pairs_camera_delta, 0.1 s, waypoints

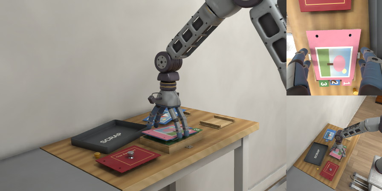R 89 126 1306, -1 98 17, -67 -13 73, 126, tips 19 -77 145, 18 77 145, -18 77 145, -18 -77 145. Base. Camera 492, -6 -97 -24

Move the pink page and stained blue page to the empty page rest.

position x=+0 y=+7 z=+1 rotation rx=+0.2 ry=-0.1 rz=+0.0 thumb thumb_x=+0 thumb_y=+3 thumb_z=+1 index index_x=+0 index_y=+0 index_z=+0 middle middle_x=+0 middle_y=-1 middle_z=+0 ring ring_x=+0 ring_y=+1 ring_z=+0 | base forward=-1 left=+0 turn_left=+0.0
